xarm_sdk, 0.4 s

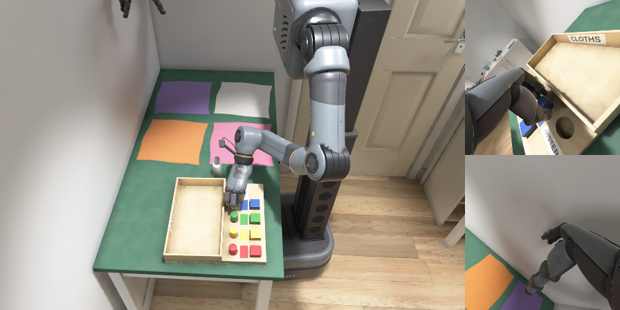R 553 -159 527, 0 0 -100, 100 0 0, 96, tips 17 -13 122, 29 106 123, 6 107 125, -18 107 121. L 299 268 51, -1 7 -100, -37 -93 -6, 32, tips 17 -23 123, 26 -71 125, 6 -71 125, -13 -40 66. Base. Camera 378 1017 1051, -7 -69 -72, -100 10 0
right.set_servo_cartesian([552.5, -159.1, 526.8, -180.0, 0.0, 90.0])
right.set_gripper_position(850)
right.move_thumb(16.8, -12.7, 121.9)
right.move_index(29.1, 106.0, 123.5)
right.move_middle(5.6, 107.0, 124.6)
right.move_ring(-18.0, 106.8, 121.1)
left.set_servo_cartesian([298.9, 267.7, 51.0, -176.4, 1.9, -21.9])
left.set_gripper_position(282)
left.move_thumb(17.0, -22.6, 123.2)
left.move_index(25.7, -70.9, 125.0)
left.move_middle(5.6, -71.1, 124.8)
left.move_ring(-13.1, -40.3, 66.2)
base.move(0.0, 0.0, 0.0)

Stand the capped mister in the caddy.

right.set_servo_cartesian([552.4, -159.1, 526.8, -180.0, 0.0, 90.0])
left.set_servo_cartesian([299.0, 266.9, 69.4, -176.4, 1.9, -21.9])
left.move_thumb(17.1, -22.4, 123.3)
left.move_index(25.5, -70.1, 124.8)
left.move_middle(5.6, -70.4, 124.8)
left.move_ring(-13.3, -40.1, 65.7)
